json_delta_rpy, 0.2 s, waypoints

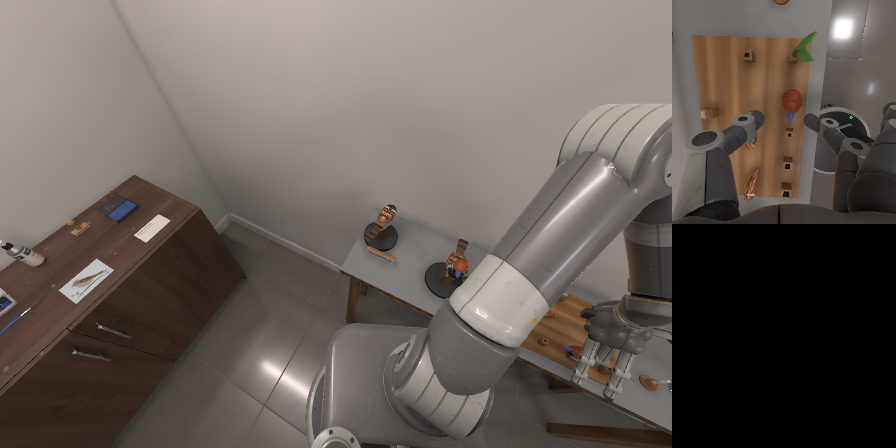R 203 -511 970, -6 -25 -97, -91 42 -5, 53, tips 0 -39 175, 30 124 157, 0 38 178, -30 125 157. Base. Camera 12 162 1719, 57 4 -82, 7 -100 0

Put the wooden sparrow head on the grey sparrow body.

{"arm": {"position": {"x": -16.5, "y": -15.5, "z": -11.7}, "rotation": {"roll": 16.7, "pitch": -2.5, "yaw": -0.3}, "thumb": {"thumb_x": 0.0, "thumb_y": 0.7, "thumb_z": -0.1}, "index": {"index_x": 0.0, "index_y": -0.3, "index_z": 0.0}, "middle": {"middle_x": 0.0, "middle_y": 0.1, "middle_z": -0.1}, "ring": {"ring_x": 0.0, "ring_y": 0.1, "ring_z": -0.1}}, "base": {"forward": 1.0, "left": 0.0, "turn_left": 0.0}}
